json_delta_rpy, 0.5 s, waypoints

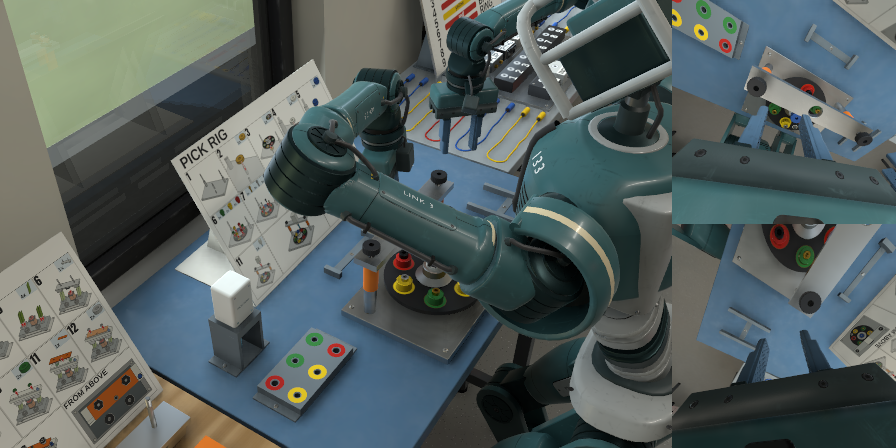R 344 -174 1000, 0 0 -100, 70 71 0, 44. L 350 70 1015, -10 -3 -99, 27 -96 1, 44. Base. Camera -139 934 1780, 44 -64 -63, -83 -56 -1

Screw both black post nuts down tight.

{"right": {"position": {"x": 5.3, "y": 49.4, "z": 10.0}, "rotation": {"roll": -0.2, "pitch": -0.3, "yaw": 0.1}}, "left": {"position": {"x": -0.2, "y": 50.5, "z": -18.0}, "rotation": {"roll": 2.0, "pitch": -5.8, "yaw": -0.3}}, "base": {"forward": -0.5, "left": -0.2, "turn_left": 0.0}}
